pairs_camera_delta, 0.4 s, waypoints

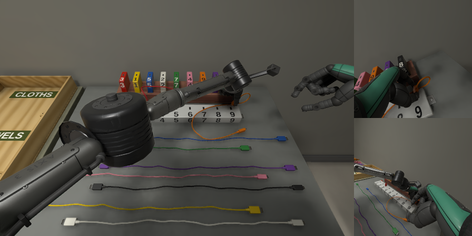R 304 -44 410, -57 51 64, -34 -86 38, 14, tips 15 27 124, 15 67 125, 6 44 74, -10 40 66, -21 39 59. L 224 -69 654, 28 63 72, 3 74 -67, 5, tips 15 -33 124, 15 -61 126, 7 -45 63, -10 -43 57, -22 -42 51. Base. Head 0 44. Camera 520, 0 -65 -76

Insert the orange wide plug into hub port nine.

R: position x=+0 y=+0 z=+0 grip=+1 thumb thumb_x=+0 thumb_y=+0 thumb_z=+0 index index_x=+0 index_y=+0 index_z=+0 middle middle_x=+0 middle_y=+0 middle_z=-1 ring ring_x=+0 ring_y=+0 ring_z=-1 little little_x=+0 little_y=+0 little_z=+0 | L: position x=-1 y=-1 z=-7 rotation rx=+0.2 ry=+0.0 rz=+0.0 grip=-5 thumb thumb_x=+2 thumb_y=-11 thumb_z=-3 index index_x=+1 index_y=+9 index_z=-3 middle middle_x=+0 middle_y=+0 middle_z=+0 ring ring_x=+0 ring_y=+0 ring_z=+0 little little_x=+0 little_y=+0 little_z=+0 | base forward=+0 left=+0 turn_left=+0.0
